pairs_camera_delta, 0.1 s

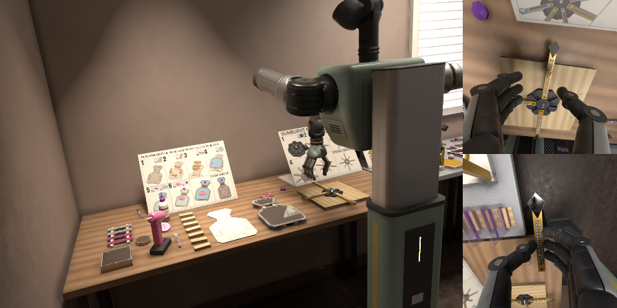R 882 7 1478, 9 96 25, 31 21 -93, 8, tips 0 -13 144, 23 13 146, 0 12 146, -23 12 146. L 408 95 1550, 10 96 24, 92 -18 34, 57, tips 0 38 145, 23 -37 147, 0 -36 147, -23 -37 147. Base. Camera 605, -10 -96 -25

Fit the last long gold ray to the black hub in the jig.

R: position x=+1 y=+0 z=+0 grip=-8 thumb thumb_x=+0 thumb_y=+21 thumb_z=-10 index index_x=+0 index_y=-13 index_z=-5 middle middle_x=+0 middle_y=-12 middle_z=-5 ring ring_x=+0 ring_y=-12 ring_z=-5 | L: position x=+1 y=+0 z=+0 grip=+1 thumb thumb_x=+0 thumb_y=+0 thumb_z=+0 index index_x=+0 index_y=+0 index_z=+0 middle middle_x=+0 middle_y=+0 middle_z=+0 ring ring_x=+0 ring_y=+0 ring_z=+0 | base forward=+0 left=+3 turn_left=+0.0
